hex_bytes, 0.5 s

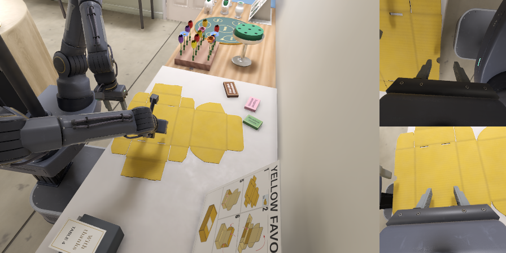R -96 636 582, 9 79 61, 99 0 -14, 55. L -265 637 668, 9 100 -1, -99 9 14, 55. Base. Camera 686, 4 73 68, 100 -6 0

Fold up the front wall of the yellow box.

8037FF8028008008008067FC8018008008008007FA99F9DB855
